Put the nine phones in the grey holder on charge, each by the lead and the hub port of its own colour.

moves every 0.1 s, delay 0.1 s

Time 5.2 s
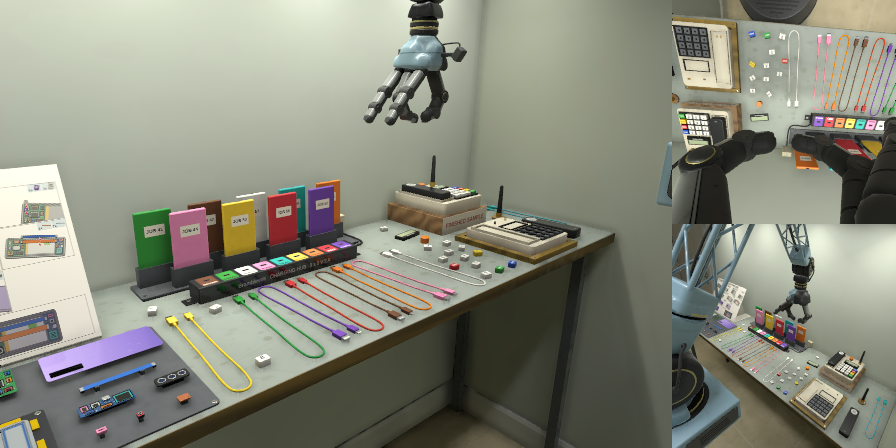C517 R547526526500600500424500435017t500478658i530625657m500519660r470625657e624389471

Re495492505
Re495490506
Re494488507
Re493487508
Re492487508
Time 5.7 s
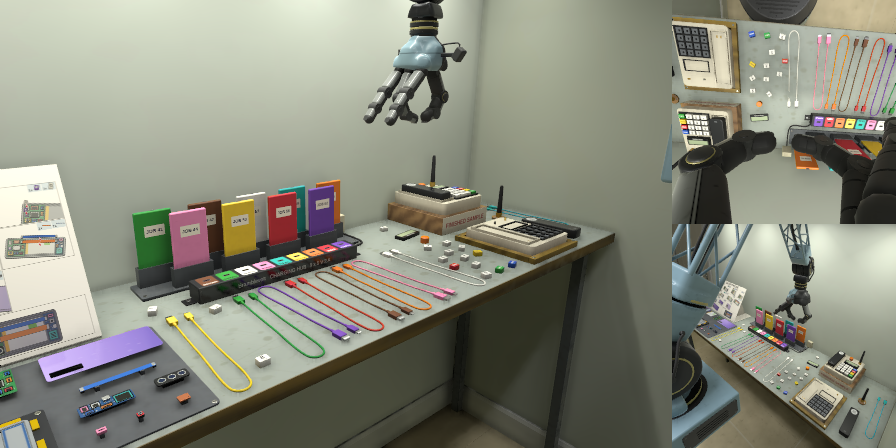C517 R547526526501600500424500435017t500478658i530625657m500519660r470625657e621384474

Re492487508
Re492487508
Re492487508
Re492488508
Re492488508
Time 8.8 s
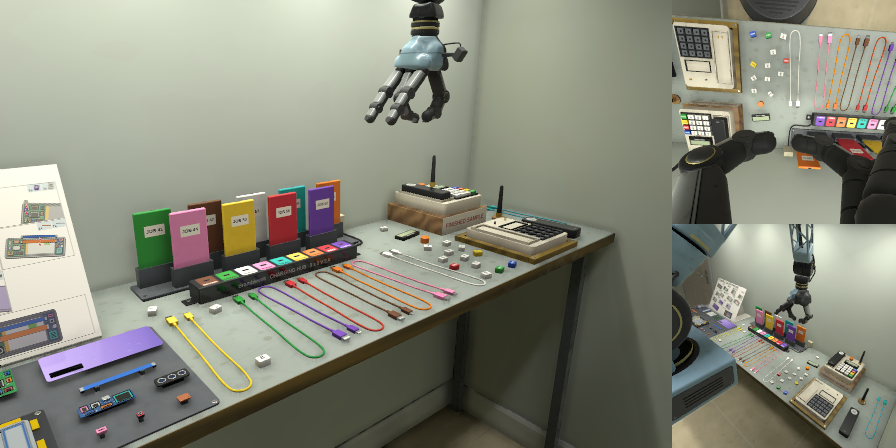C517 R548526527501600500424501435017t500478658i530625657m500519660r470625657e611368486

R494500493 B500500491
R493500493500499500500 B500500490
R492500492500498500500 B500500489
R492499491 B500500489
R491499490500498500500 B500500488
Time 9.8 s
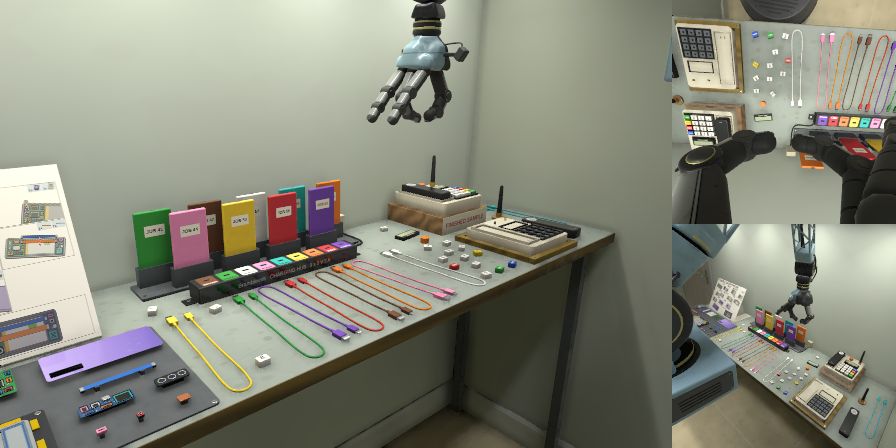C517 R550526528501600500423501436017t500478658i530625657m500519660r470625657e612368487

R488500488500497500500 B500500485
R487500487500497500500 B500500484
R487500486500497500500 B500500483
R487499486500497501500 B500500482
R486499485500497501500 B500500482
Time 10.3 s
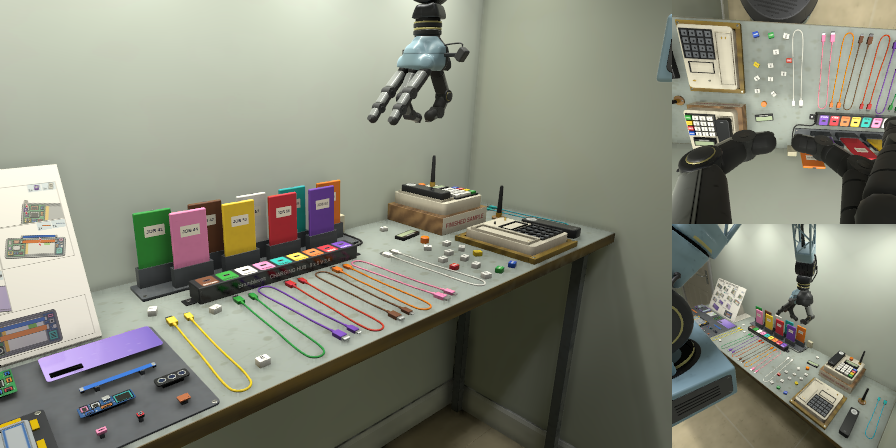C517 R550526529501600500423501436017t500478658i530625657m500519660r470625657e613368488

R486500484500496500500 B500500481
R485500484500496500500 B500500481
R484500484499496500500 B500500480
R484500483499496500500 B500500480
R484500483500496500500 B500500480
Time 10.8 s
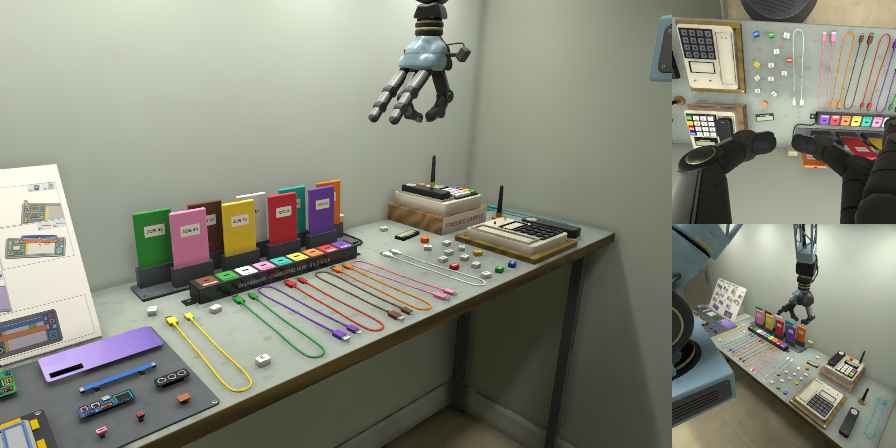C517 R551526529500600500423500437017t500478658i530625657m500519660r470625657e615368490

R483500482500496500500 B500500479
R483500481500496500500 B500500479
R483500481500496500500 B500500478
R482500481500496500500 B500500478
R482500481500496500500 B500500477
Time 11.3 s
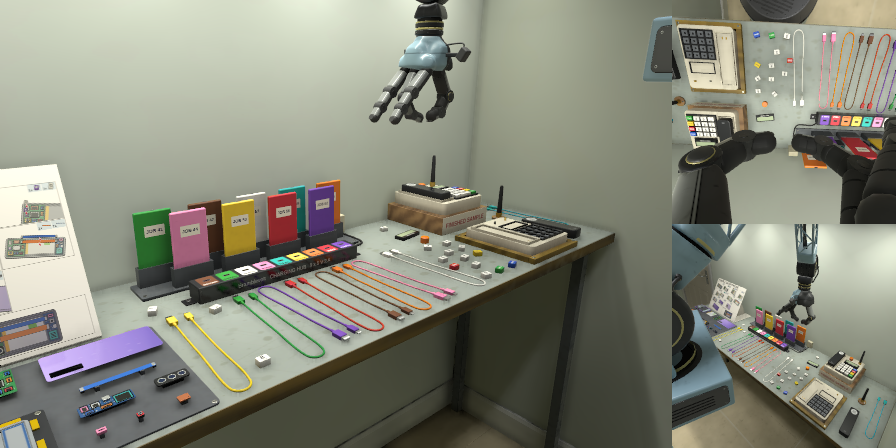C517 R551526529501600500423500437017t500478658i530625657m500519660r470625657e616369491

R482500480500495500500 B500500477
R481499480500495500500 B500500476
R480499479500495500500 B500500476
R480500479500496500500 B500500476
R480500479500495501500 B500500476
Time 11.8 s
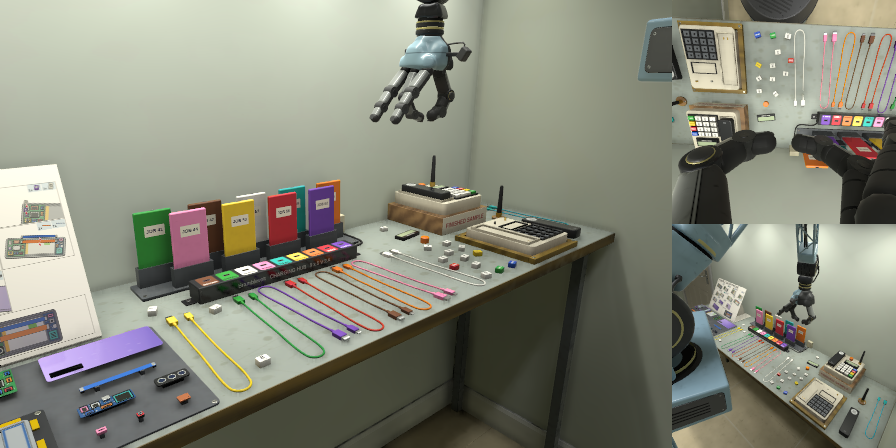C517 R551526530501600500422501437017t500478658i530625657m500519660r470625657e618369492

R480500479500495501500 B500500475
R480500479500495500500 B500500475
R479500478500495500500 B500500475
R478500478500495500500 B500500475
R479499478500495500500 B500500474
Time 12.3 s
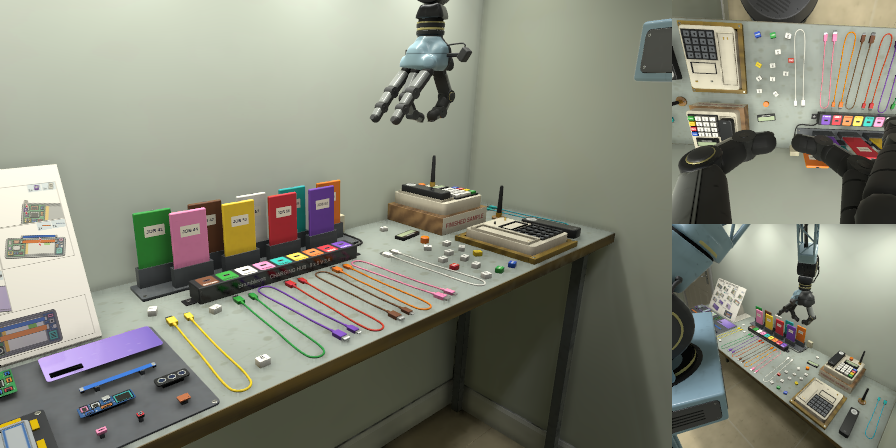C517 R552526530501600500422501437017t500478658i530625657m500519660r470625657e619370493

R479499478499495500500 B500500474
R478499477499495500500 B500500474
R478500477500495500500 B500500474
R478500477500495500500 B500500474
R479500477500495500500 B500500474
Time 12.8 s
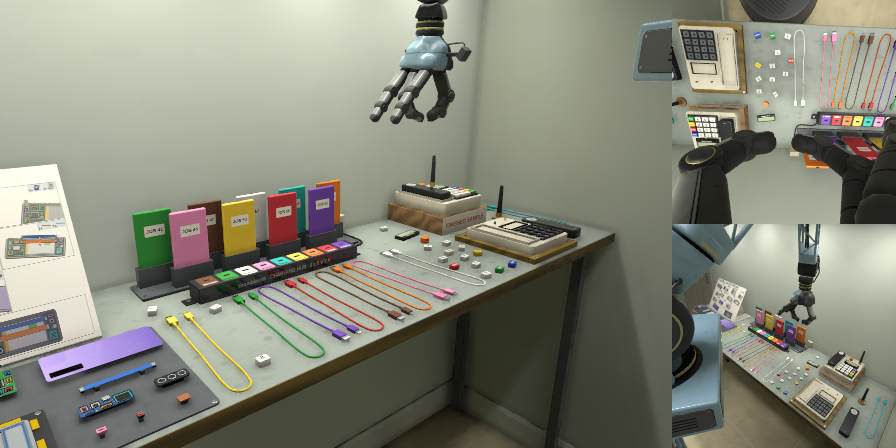C517 R551526530501600500422501437017t500478658i530625657m500519660r470625657e621370495

R478500477500495501500 B500500473
R478500476500494501500 B500500473
R478500476500494500500 B500500473
R478500476500495500500 B500500474
R477500476500495500500e484501489 B500500474
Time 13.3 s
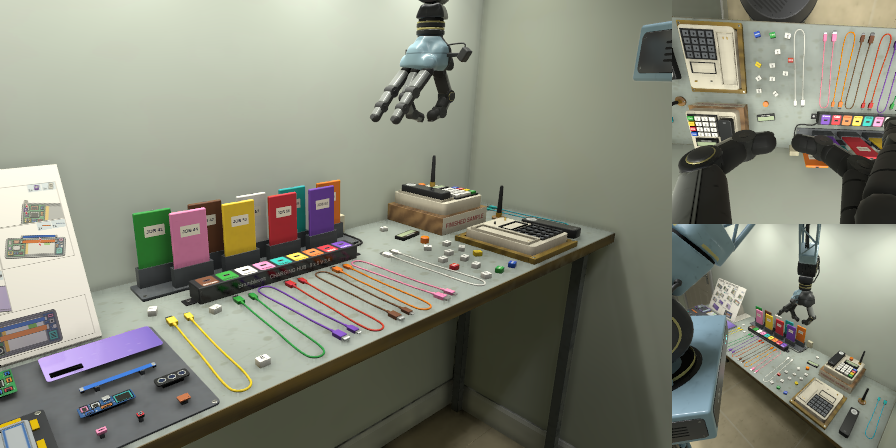C517 R552526530500600500422501437017t500478658i530625657m500519660r470625657e622371496

R478500476500495500500e484501489 B500500474
R478499476500494500500e486501491 B500500473
R478499477500494500500e487501493 B500500473
R478500478500495500500e487502493 B500500473
R477500477500495500500e486502492 B500500474
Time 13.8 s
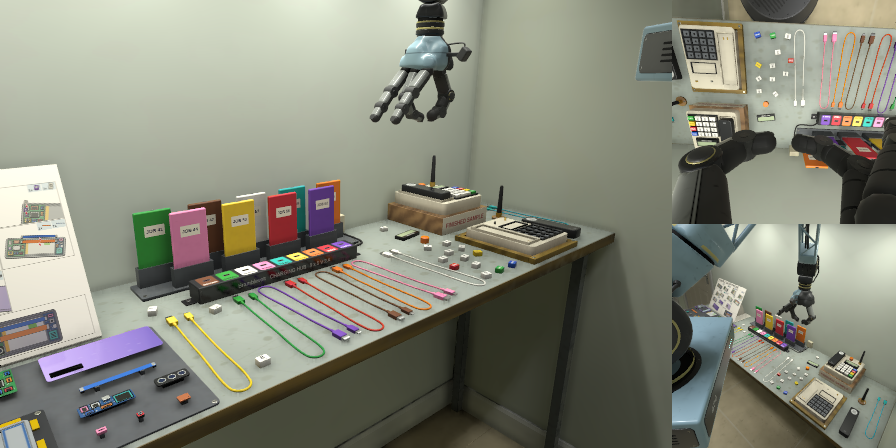C517 R552526530501600500423501437017t500478658i530625657m500519660r470625657e623372496

R477500476500495501500e486502491 B500500474
R478499476500495501500 B500500474
R479499476500495500500 B500500474
R478499477500494500500 B500500474
R477500476499494500500 B500500475
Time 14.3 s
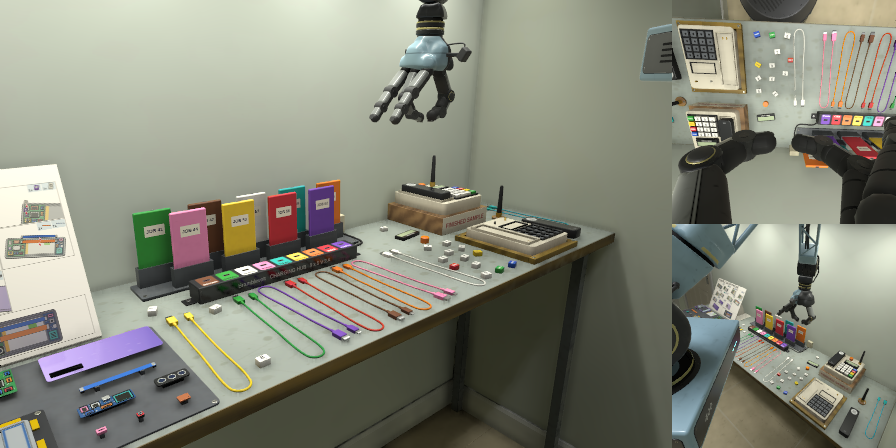C517 R551526530501600501422501437017t500478658i530625657m500519660r470625657e624373496

R479500477499495500500 B500500475
R479500477500495500500 B500500475
R479500477500495500500 B500500475
R479500477500495500500 B500500475
R479500478500495501500 B500500476
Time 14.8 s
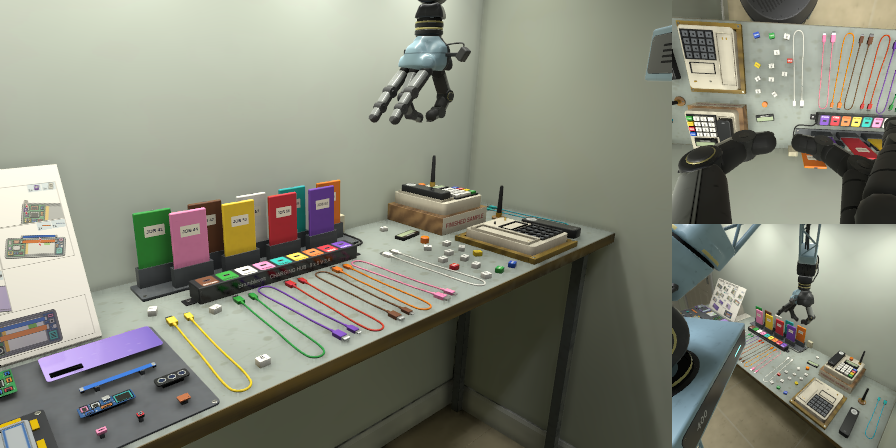C517 R551526529501600500423501437017t500478658i530625657m500519660r470625657e625374497

R480499479500495501500 B500500476
R480499478500495500500 B500500477
R480500478500495500500 B500500477
R480500478500495500500 B500500477
R481500480500496500500 B500500477
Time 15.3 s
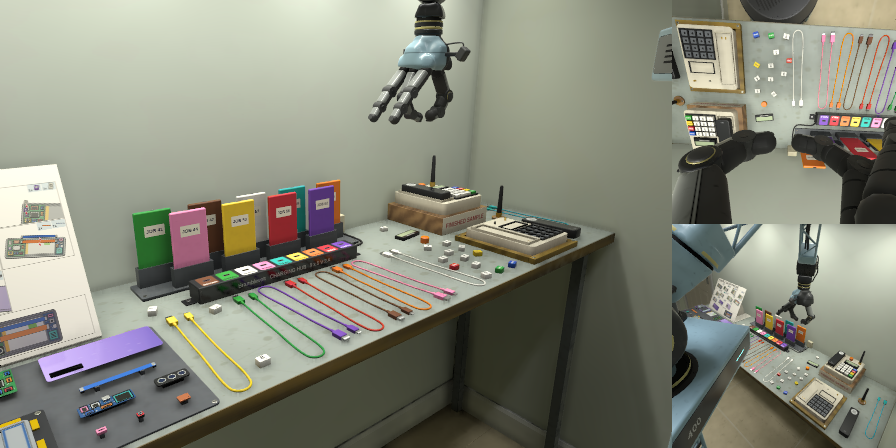C517 R550526529501600500423500436017t500478658i530625657m500519660r470625657e627375498

R481500480500496500500 B500500478
R481500480500495500500 B500500478
R481499479500495500500 B500500479
R482499480500496500500 B500500479
R482499480500496501500 B500500480
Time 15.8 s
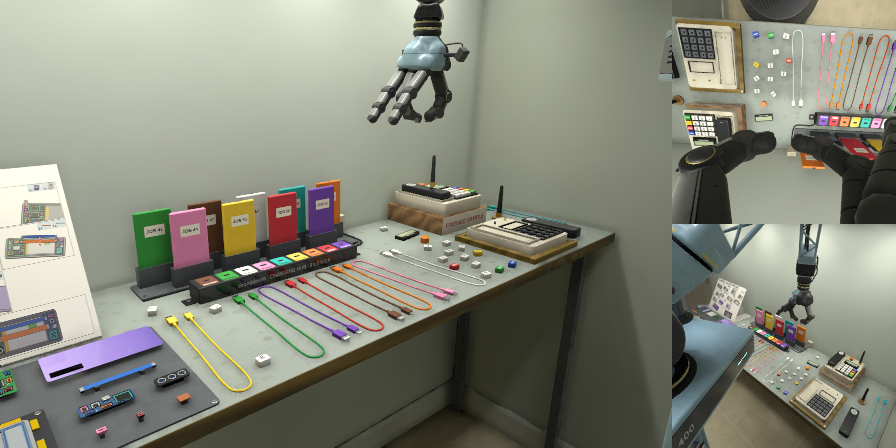C517 R550526529501600500423501436017t500478658i530625657m500519660r470625657e628376498

R483500482500496501500 B500500480
R484500482500496500500 B500500481
R484500482500496500500 B500500481
R483500482500496500500 B500500482
R484500483500496500500 B500500482
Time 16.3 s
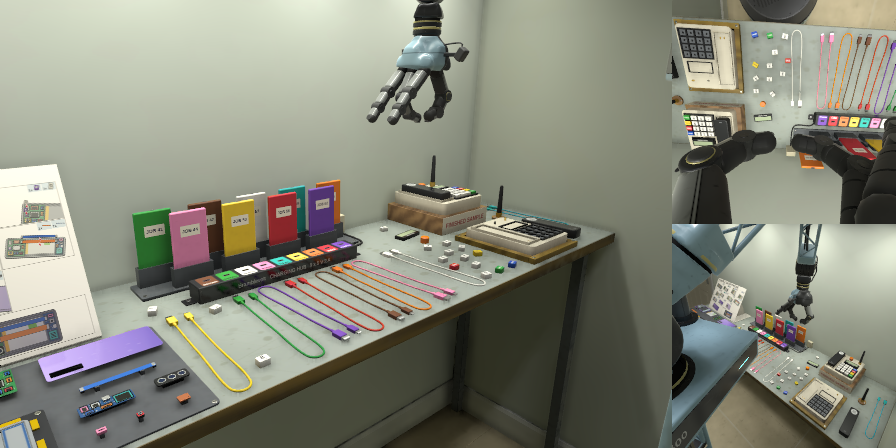C517 R549526528501600500423501436017t500478658i530625657m500519660r470625657e628377499

R485499483500496500500 B500500483
R486499483500496500500 B500500484
R486500484500496500500 B500500484
R487500485500497500500 B500500485
R487500486500497500500 B500500485
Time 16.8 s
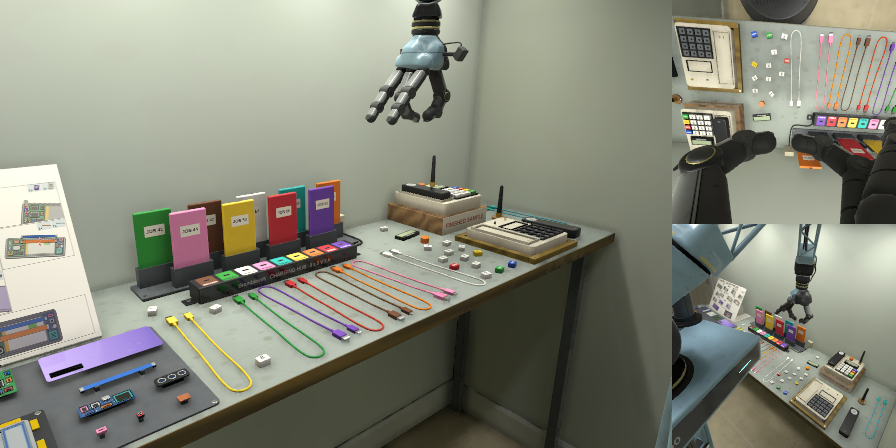C517 R549526527501600500424501435017t500478658i530625657m500519660r470625657e629378499

R487499486500497500500 B500500486
R488500486500497500500 B500500486
R489500487500497500500 B500500487
R489500488500497501500 B500500488
R489499488500497501500 B500500489
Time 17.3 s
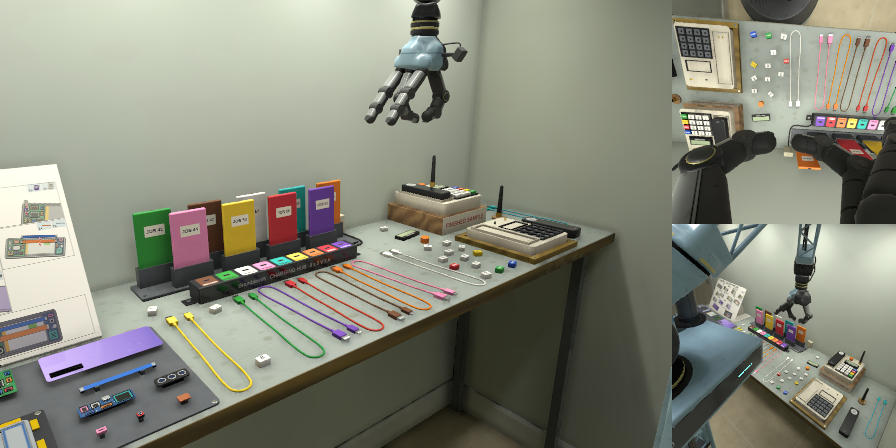C517 R548526526501600500424501435017t500478658i530625657m500519660r470625657e629378499

R490499488 B500500489
R490499489500498500500 B500500490
R491500490500498500500 B500500491
R492500491500498500500 B500500491
R493500491500498500500 B500500492
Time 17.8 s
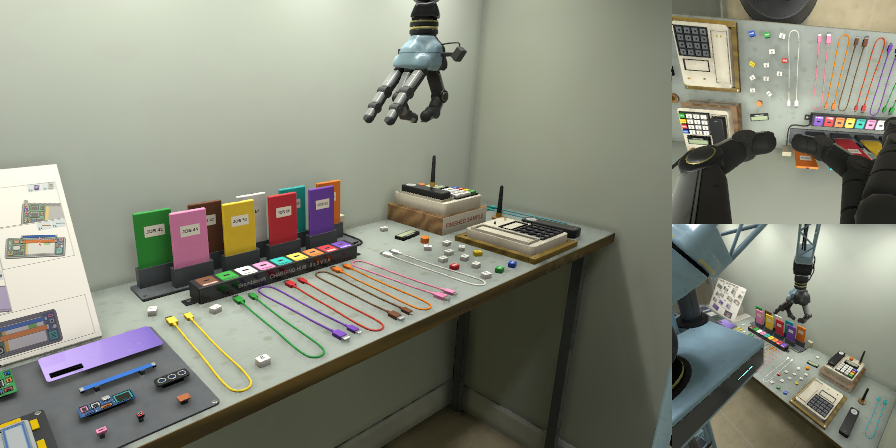C517 R547526526500600500424501435017t500478658i530625657m500519660r470625657e629379499

R493499492500498500500 B500500493
R493499492500498500500 B500500494
R494500493 B500500494
R495500494500499500500 B500500494
R496500495500499500500 B500500495
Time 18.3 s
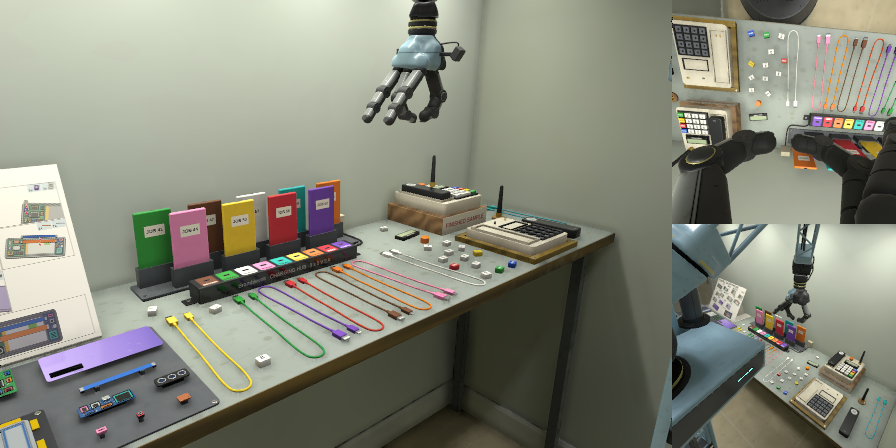C517 R547526525501600500425501434017t500478658i530625657m500519660r470625657e629379499

R496500495 B500500496
R496500495499499500500
R497499495 B500500498
R498500496500499500500
R499500498
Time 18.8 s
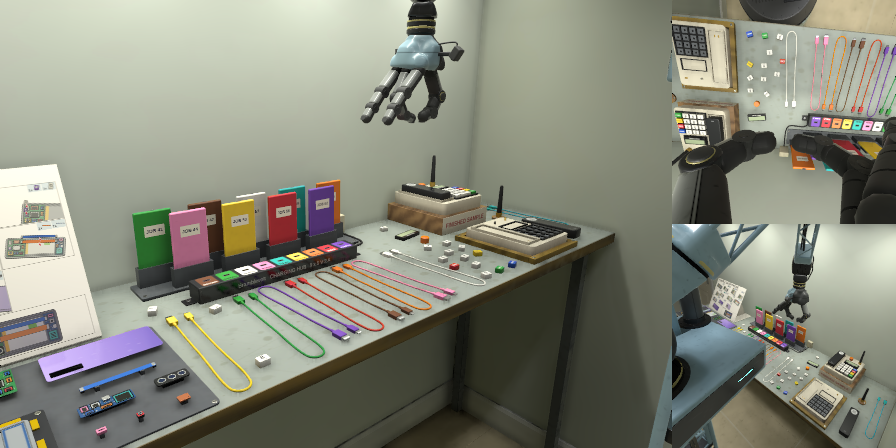C517 R546526524501600500425500434017t500478658i530625657m500519660r470625657e629380499

R506500506500501500500
R508500509 B499500500
R507500507 B497500500
R503499502 B496500500
R502499502 B495500500
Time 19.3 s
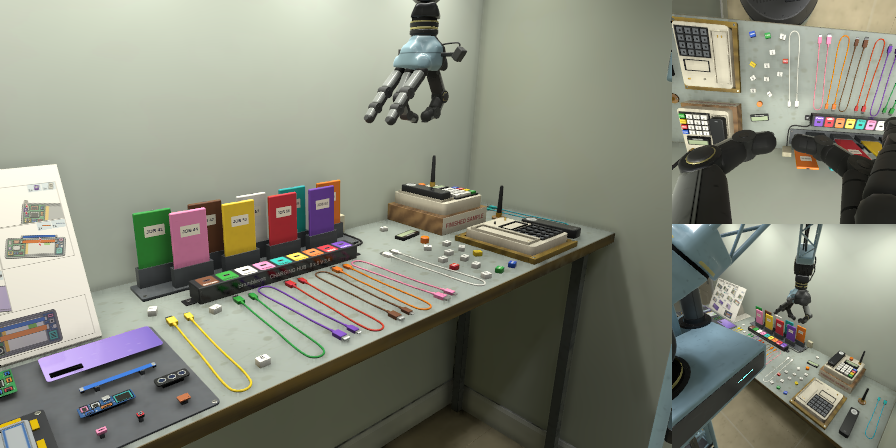C517 R548526526501600500425500434017t500478658i530625657m500519660r470625657e630380499

R504500505 B494500500
R506500506 B493500500
R506500506 B492500500
R506499506 B491500500
R506500507 B490500500
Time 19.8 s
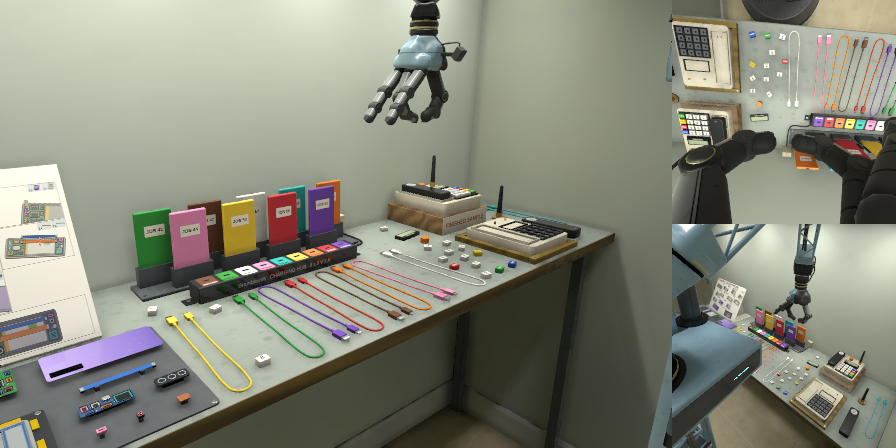C517 R548526526501600500425500434017t500478658i530625657m500519660r470625657e630380498

R507500508 B489500500
R508500509 B488500500
R508499510 B487500500
R509499510 B487500500
R509500510 B486500500
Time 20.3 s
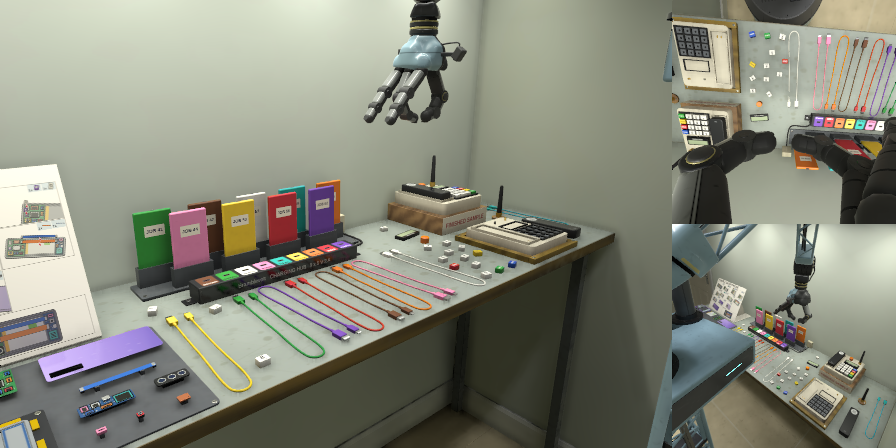C517 R548526526501600500425500434017t500478658i530625657m500519660r470625657e629380495

R510500511 B485500500
R510500512 B484500499
R511499513 B484500499
R511500513 B483500500
R511500513 B483500500
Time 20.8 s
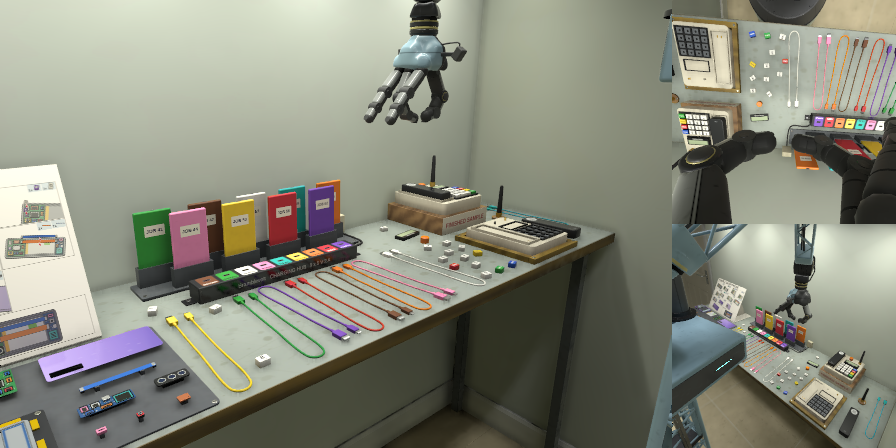C517 R548526526501600500425500434017t500478658i530625657m500519660r470625657e628380492

R510500512 B483500500
R511499513 B483500500
R512499514 B482500500
R512499513 B482500500
R511500513 B482500500
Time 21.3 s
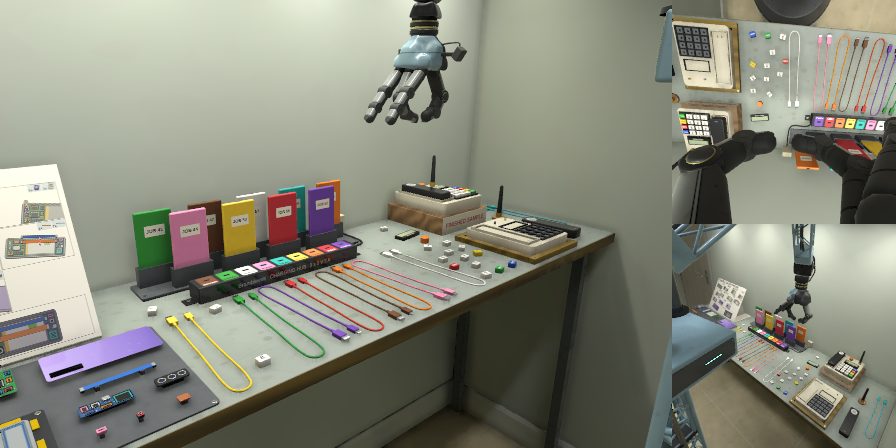C517 R548526526501600500424500434017t500478658i530625657m500519660r470625657e626381487

R511500513 B482500500
R511500514 B482500499
R511499513 B483500499
R511499512 B483500500
R511500512 B483500500
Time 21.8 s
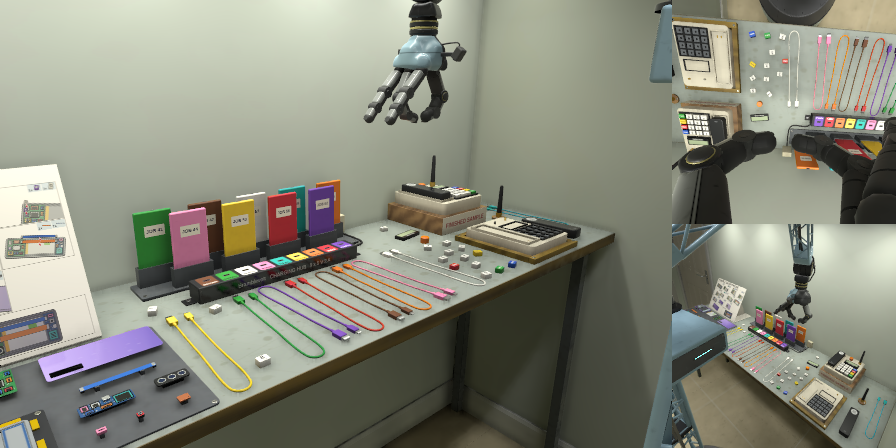C517 R548526526501600500424500435017t500478658i530625657m500519660r470625657e625382483

R510500512 B484500500
R510499512 B484500500
R510499512 B485500500
R509500511 B485500500
R508500509 B486500500
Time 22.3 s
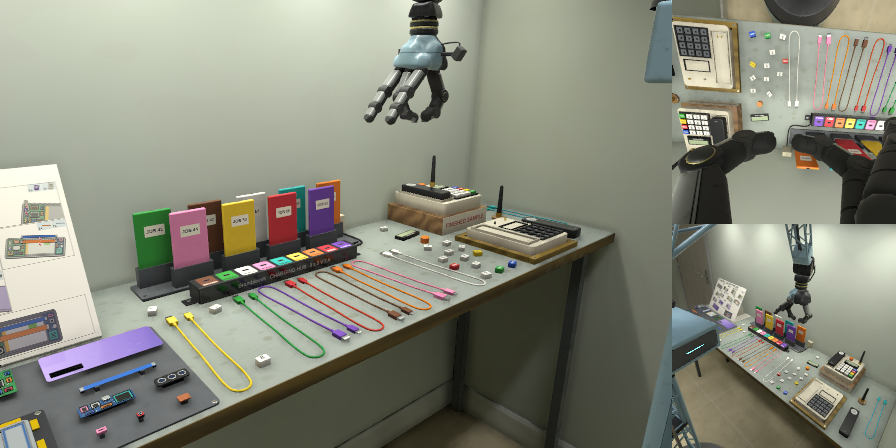C517 R548526526501600500424500435017t500478658i530625657m500519660r470625657e623383478

R509500509 B487500500
R508500509 B488500500
R508500509 B489500500
R507500508 B490500500
R506499506 B491500500
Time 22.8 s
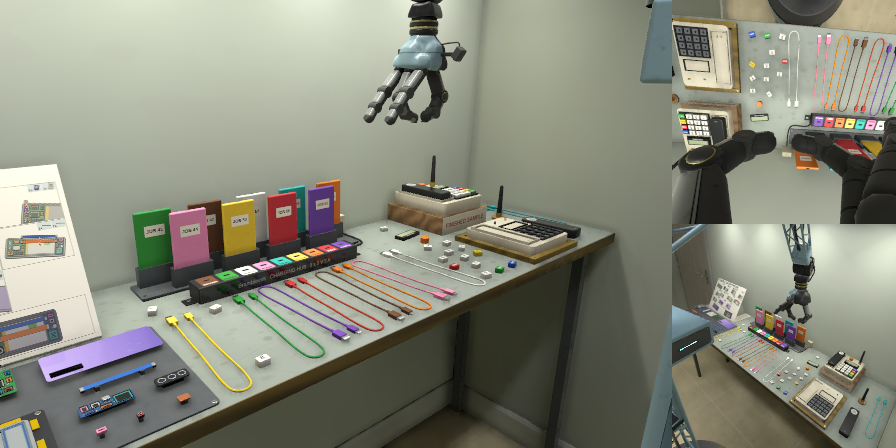C517 R548526526501600500424500435017t500478658i530625657m500519660r470625657e622384475

R505499506 B492500500
R504500505 B493500500
R504500505 B494500500
R504500504 B495500500
R503499502 B496500500
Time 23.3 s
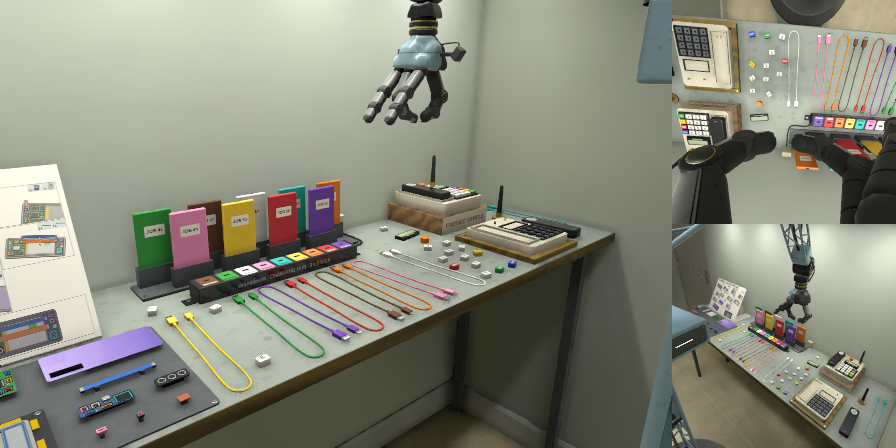C517 R548526526501600500424500435017t500478658i530625657m500519660r470625657e621384473

R502500501 B497500500
hold
hold
R501499501
R502499501 B500500502
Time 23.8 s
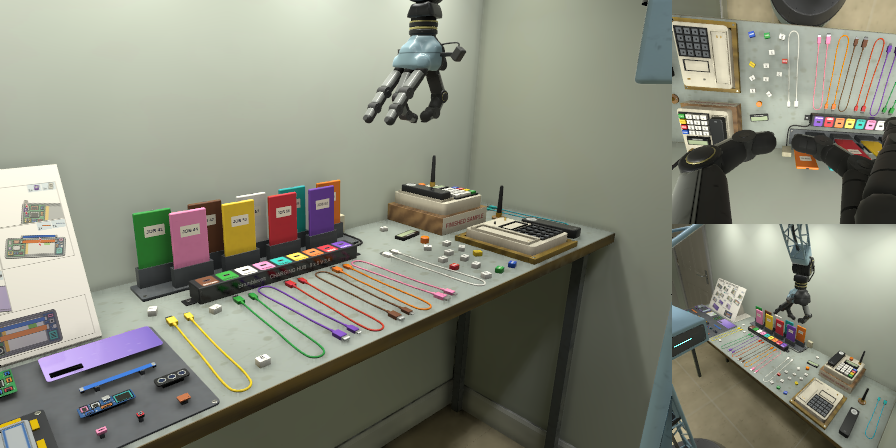C517 R548526526501600500424500435017t500478658i530625657m500519660r470625657e621384472

B500500504
R502500500 B500500505
R503500501500501500500 B500500506
R506500503 B500500507
R507499504500501500500 B500500509
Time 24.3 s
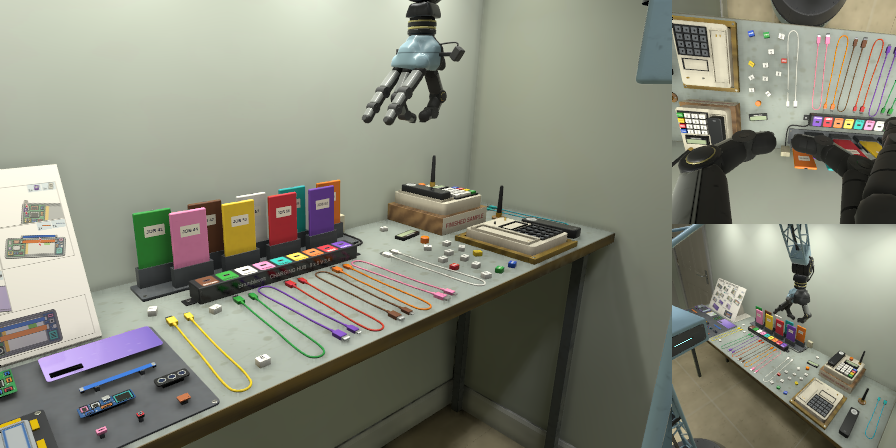C517 R547526525501600500425500434017t500478658i530625657m500519660r470625657e620384472

R508499504500501500500 B500500510
R509500504500502500500 B500500511
R511500506501502500500 B500500512
R513500507500502500500 B500500513
R514500507500502500500 B500500514
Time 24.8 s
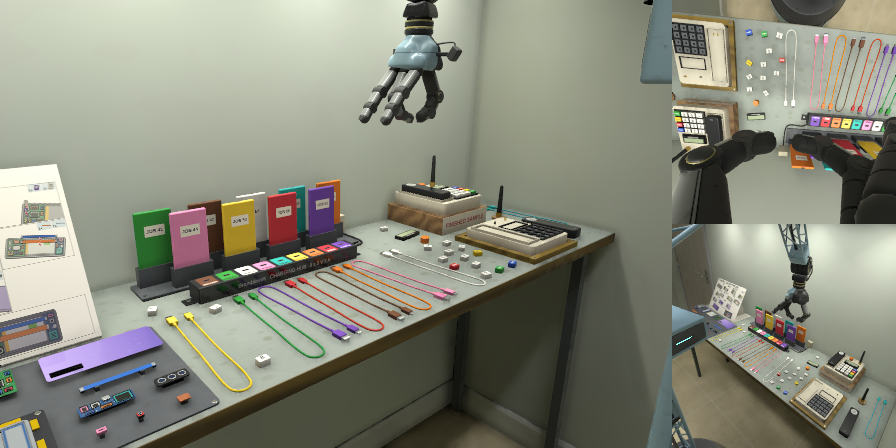C517 R545526524501600500425500433017t500478658i530625657m500519660r470625657e618384471

R515500508500503500500 B500500515
R516499509500503500500 B500500517
R517499510500503500500 B500500518
R518500510500503500500e507497500 B500500518
R520500511500504500500 B500500519
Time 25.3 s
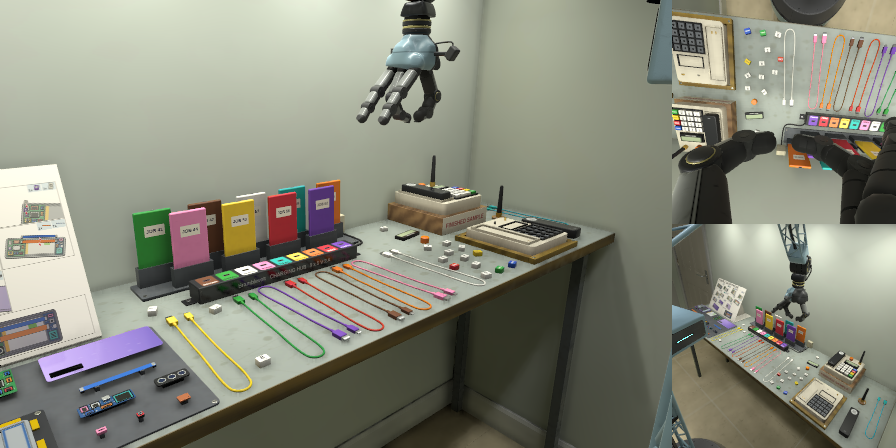C517 R543526523500600500426500433017t500478658i530625657m500519660r470625657e617383471

R521500512500504500500 B500500520
R522500512500504500500 B500500521
R523500513500504500500 B500500521
R524499513500504500500 B500500522
R524499514500504500500 B500500523
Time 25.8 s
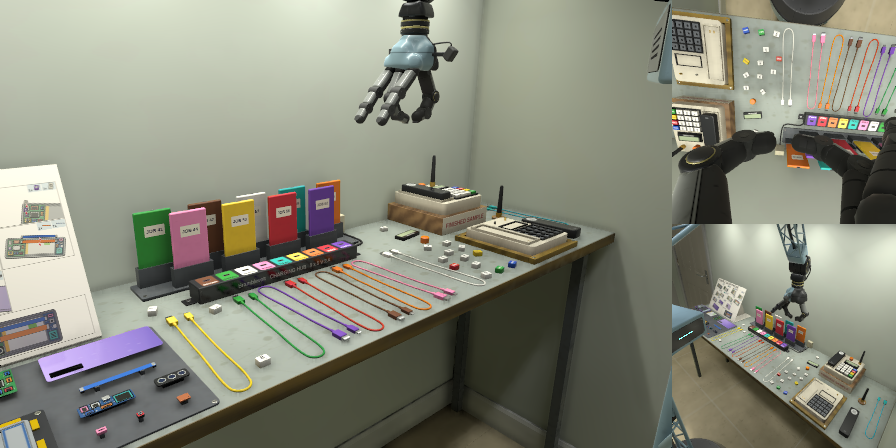C517 R542526523500600500426500432017t500478658i530625657m500519660r470625657e614382470

R525500514500504500500 B500500524
R526500514500504500500 B500500524
R526500515500505500500 B500500524
R527499515500505499500 B500500524
R528500516500505499500 B500500525
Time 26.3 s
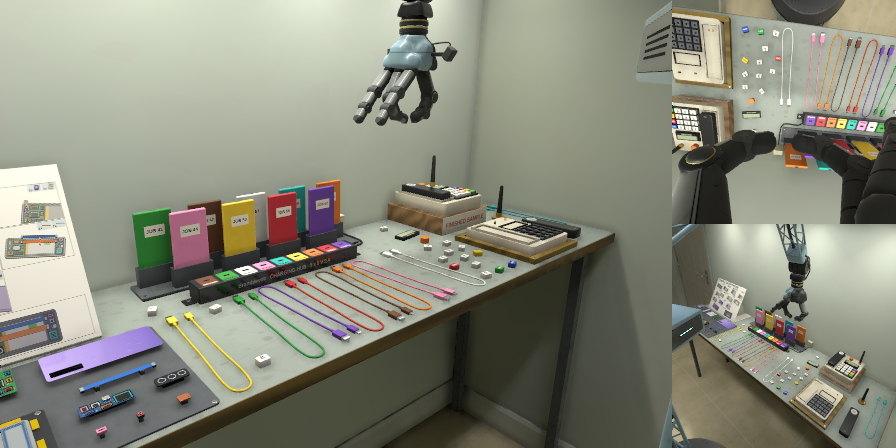C517 R542526522500600500427500432017t500478658i530625657m500519660r470625657e613381470

R528500516500505500500 B500500526
R528500516500505500500 B500500526
R529499516501505500500 B500500526
R529500517501505500500 B500500526
R530500517500505500500 B500500526
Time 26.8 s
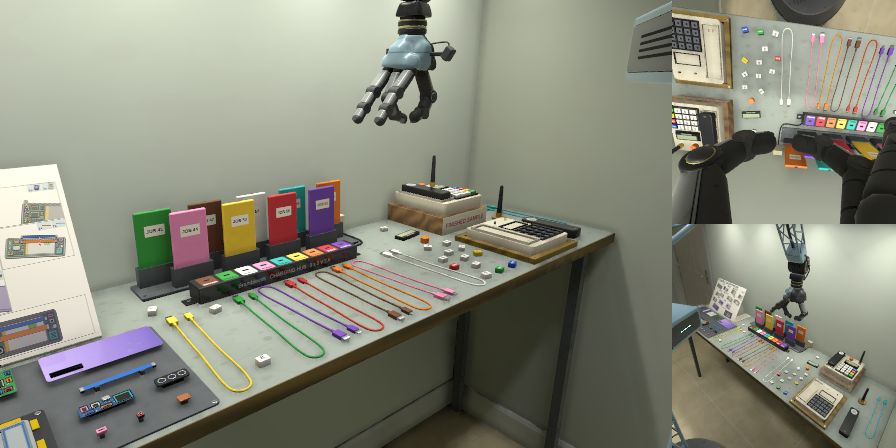C517 R541526522500600500427500432017t500478658i530625657m500519660r470625657e611380469

R530500517500505500500 B500500526
R530499517500505500500 B500500526
R529499516500505500500 B500500526
R529500517500505500500 B500500526
R530500517500505500500 B500500525
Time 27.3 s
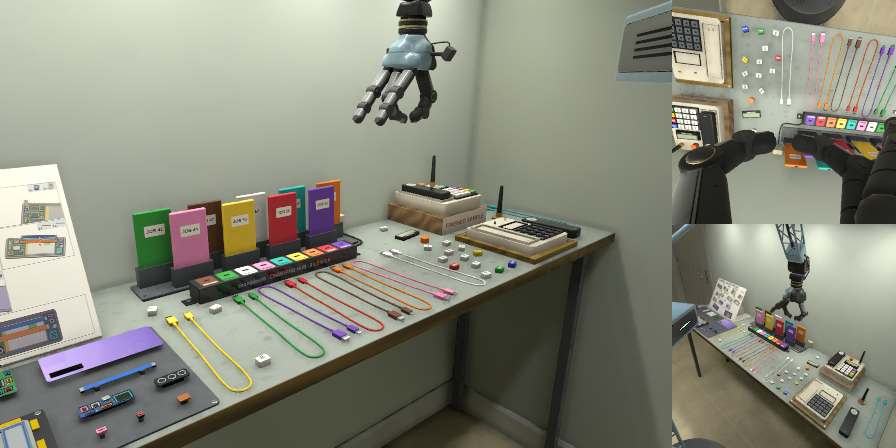C517 R541526522500600500427500431017t500478658i530625657m500519660r470625657e609379469

R530500517500506500500 B500500525
R530499517500506500500 B500500525
R528500517500505499500 B500500524
R528500516500505499500 B500500523
R528500516500505500500 B500500523
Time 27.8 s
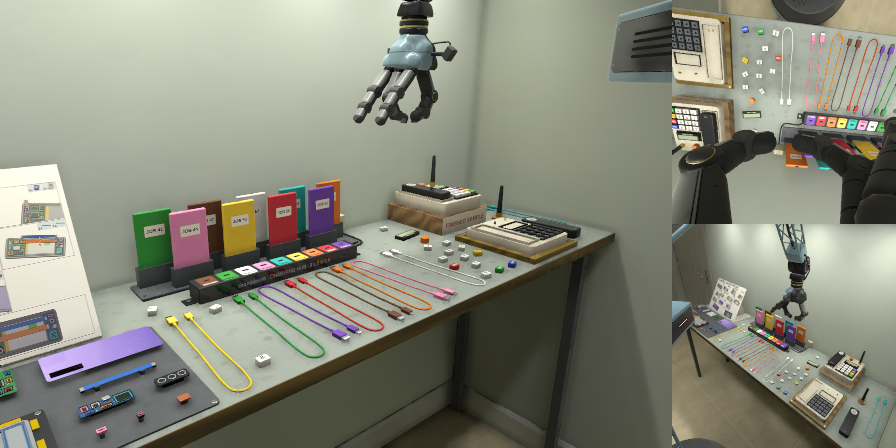C517 R542526522500600500427500432017t500478658i530625657m500519660r470625657e608378468

R527499515500504500500 B500500523
R526500515500504500500 B500500522
R525500514500505500500 B500500521
R525500515500505500500 B500500520
R525500514500504500500 B500500520
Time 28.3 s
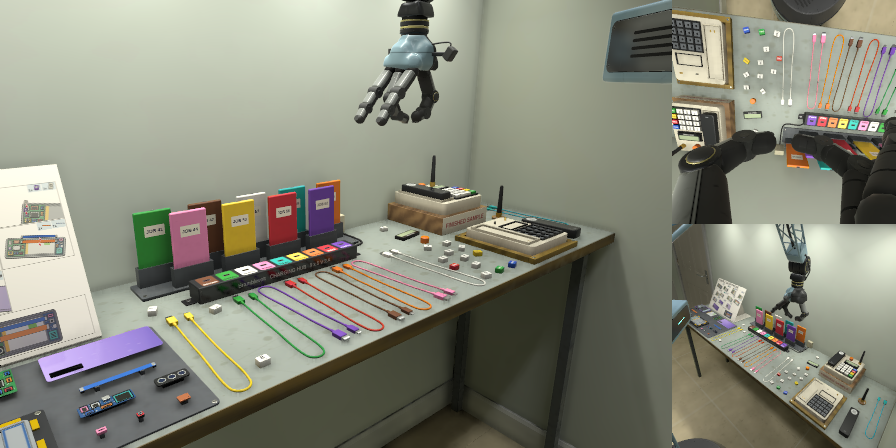C517 R542526523500600500426500432017t500478658i530625657m500519660r470625657e607377468

R524500513500504500500 B500500519
R522500512500504500500 B500500518
R522500512500504500500 B500500517
R521500512500503500500 B500500516
R520500512500503500500 B500500515
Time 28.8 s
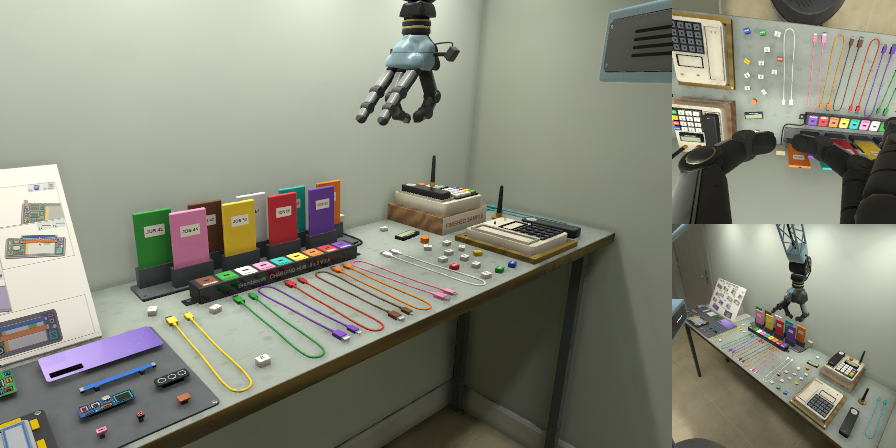C517 R543526523500600500426500433017t500478658i530625657m500519660r470625657e607377468

R518499511500503500500 B500500514
R517499509500503500500 B500500513
R517500508500503500500 B500500511
R515500508500503500500 B500500510
R514500508500503500500 B500500509
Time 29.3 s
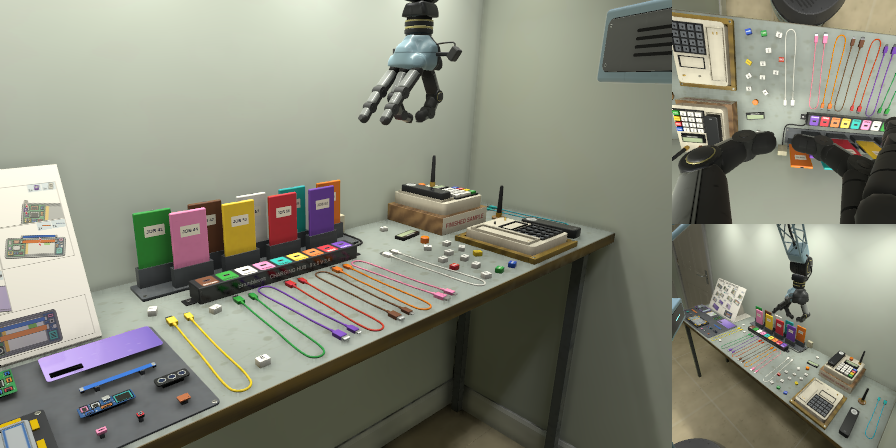C517 R545526524500600500426500433017t500478658i530625657m500519660r470625657e607376468

R512499507 B500500508
R511500506500502499500 B500500507
R509500505 B500500506
R508500505500501500500 B500500504
R507500504500501500500 B500500503
